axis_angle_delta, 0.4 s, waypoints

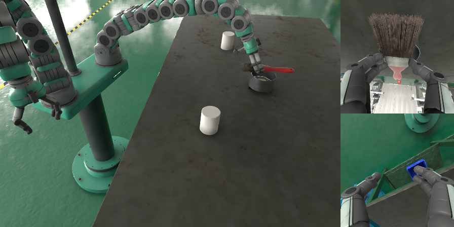R 379 -529 198, 0 1 -100, 25 97 1, 71, tips 0 -44 145, 12 44 147, -12 44 147. L 945 242 125, 53 4 -85, -18 98 -7, 46, tips 0 32 145, 12 -34 147, -12 -28 147. Camera 975 -843 707, -32 68 -66, 91 42 0

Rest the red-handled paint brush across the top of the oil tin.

right position: 0.0 0.0 0.0; gripper: 7.1; thumb: 0.0 0.0 0.0; index: 0.0 0.0 0.0; middle: 0.0 0.0 0.0
left position: 0.2 0.4 -1.4; rotation: -0.37 0.88 -0.28 1.5; gripper: 3.1; thumb: 0.0 -3.1 -1.2; index: 0.0 2.6 -0.7; middle: 0.0 2.6 -0.9
